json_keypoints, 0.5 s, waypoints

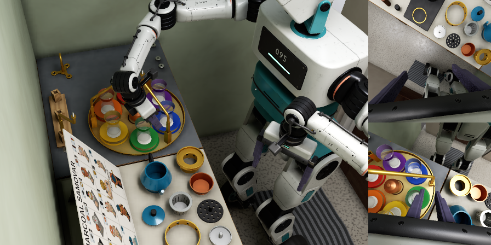R 463 -177 140, -39 -2 -92, -6 100 0, 30. L 300 240 259, 0 0 -100, 43 -90 0, 128. Base. Camera 957 722 1352, -36 -53 -76, -86 51 5
{"right": {"points": [510.1, -173.8, 250.4, 464.6, -201.8, 140.0, 461.5, -151.4, 140.1]}, "left": {"points": [299.7, 240.3, 378.6, 331.9, 173.8, 258.5, 267.7, 307.2, 258.7]}, "base": [0.0, 0.0, 0.000]}

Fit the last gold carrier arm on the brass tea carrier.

{"right": {"points": [553.0, -243.9, 252.8, 500.1, -237.9, 142.4, 529.2, -196.8, 142.1]}, "left": {"points": [299.9, 240.2, 378.5, 332.0, 173.7, 258.4, 267.8, 307.1, 258.6]}}
